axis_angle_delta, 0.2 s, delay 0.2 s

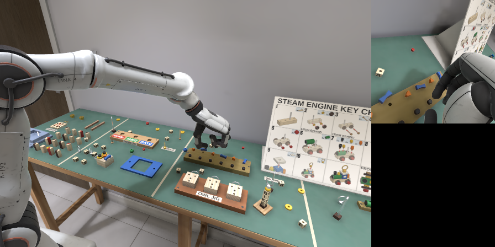R 539 -414 85, -1 0 -100, 36 -93 0, 11, tips 24 43 154, 25 89 157, 9 61 106, -14 57 94, -30 56 84. Camera -124 -455 530, 87 19 -45, 23 -97 2

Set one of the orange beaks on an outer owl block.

position: 3.0 -1.1 -0.8; rotation: 0.04 -0.09 0.99 5.9; gripper: 0.9; thumb: 0.1 0.2 0.1; index: 0.0 -0.1 0.0; middle: 0.0 0.0 -0.1; ring: 0.0 0.0 0.0; little: 0.0 0.0 0.0
